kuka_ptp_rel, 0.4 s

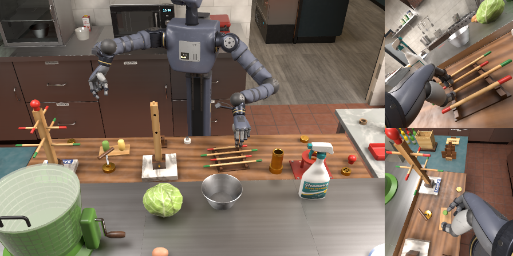R joints 92 41 -67 79 -120 99 -49, 684 -279 307, 48 42 -77, 10 -90 -43, 18, tips 15 23 124, 15 70 125, 7 43 74, -10 40 66, -21 39 59. L joints 24 50 -29 108 12 -65 61, 604 352 65, 33 4 -94, -88 -34 -32, 19, tips 15 -30 124, 24 -64 125, 6 -63 126, -10 -40 66, -21 -39 59. Torso joints 714. Base. Camera 1991 480 1127, -79 -20 -57, -23 97 -2

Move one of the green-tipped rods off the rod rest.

R: PTP_REL {A1 0.00, A2 0.04, A3 0.01, A4 0.08, A5 0.01, A6 0.02, A7 0.03}
R: GRIP(18.5)
L: PTP_REL {A1 -0.70, A2 -2.31, A3 -0.93, A4 -4.44, A5 -2.62, A6 3.79, A7 0.16}
L: GRIP(19.2)
